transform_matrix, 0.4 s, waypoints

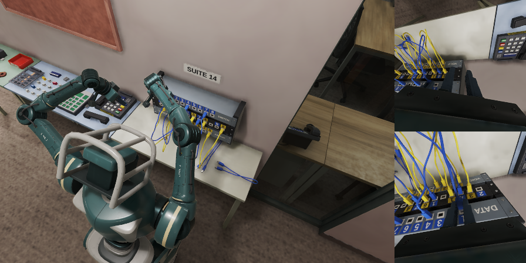R 538 118 1070, 37 -1 -93, 1 100 -1, 14. L 414 288 1109, 39 -18 -90, 40 92 -1, 26. Base. Camera -128 -345 1929, 54 23 -81, 44 -90 4
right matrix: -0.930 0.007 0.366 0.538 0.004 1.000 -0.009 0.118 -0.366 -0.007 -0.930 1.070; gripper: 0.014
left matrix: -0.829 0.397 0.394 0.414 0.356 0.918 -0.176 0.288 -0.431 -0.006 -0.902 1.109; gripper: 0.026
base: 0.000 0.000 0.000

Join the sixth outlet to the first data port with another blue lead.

right matrix: -0.929 0.006 0.371 0.546 0.004 1.000 -0.007 0.118 -0.371 -0.005 -0.929 1.057; gripper: 0.000
left matrix: -0.829 0.397 0.394 0.414 0.356 0.918 -0.175 0.287 -0.431 -0.005 -0.902 1.109
